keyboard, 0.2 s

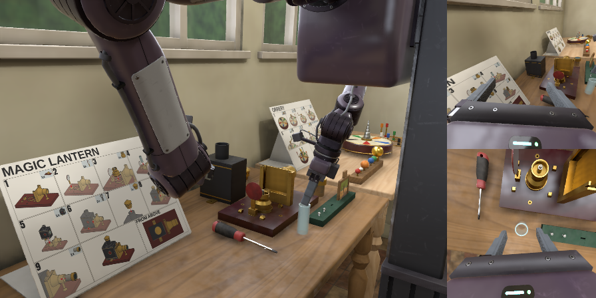R 242 379 970, -26 96 11, 39 0 92, 62. L -85 238 808, -1 19 98, 96 26 -4, 110. Base. Camera 1292, 0 25 97, 100 -2 0

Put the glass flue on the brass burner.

R> a5 f21 w2
